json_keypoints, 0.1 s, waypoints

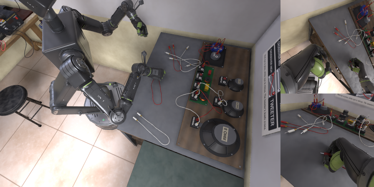R 493 -203 -5, 23 35 -91, 88 -48 4, 2, tips 19 34 104, 19 57 107, 6 44 73, -10 40 65, -21 40 58. L 476 50 120, -16 -87 -46, -68 -24 69, 4, tips 17 -33 107, 18 -61 108, 7 -43 74, -10 -40 66, -21 -40 59. Base. Camera 256 -732 807, 7 47 -88, 94 -32 -9
{"right": {"points": [465.3, -245.1, 103.7, 483.9, -198.1, -5.7, 502.9, -208.6, -4.8], "thumb": [18.8, 33.6, 104.4], "index": [18.6, 57.2, 106.6], "middle": [6.2, 43.6, 73.3], "ring": [-9.9, 40.4, 65.1], "little": [-21.3, 39.6, 58.5]}, "left": {"points": [495.4, 155.2, 174.7, 467.9, 47.4, 128.1, 484.2, 53.1, 111.5], "thumb": [17.4, -33.2, 106.5], "index": [18.0, -61.1, 107.6], "middle": [6.6, -43.3, 73.7], "ring": [-9.6, -40.2, 65.6], "little": [-21.4, -39.5, 59.2]}, "base": [0.0, 0.0, 0.000]}

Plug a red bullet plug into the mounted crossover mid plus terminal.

{"right": {"points": [466.9, -246.3, 98.5, 485.0, -199.7, -11.1, 502.6, -209.2, -10.4], "thumb": [18.4, 41.4, 102.6], "index": [20.1, 49.6, 103.7], "middle": [6.3, 43.6, 68.1], "ring": [-9.8, 40.3, 60.9], "little": [-21.0, 39.7, 54.5]}, "left": {"points": [496.8, 154.5, 174.3, 468.6, 47.1, 127.2, 484.9, 52.6, 110.8], "thumb": [17.3, -32.6, 106.4], "index": [18.0, -60.9, 107.6], "middle": [6.6, -43.7, 73.1], "little": [-20.5, -39.4, 58.0]}, "base": [0.0, 0.0, 0.001]}
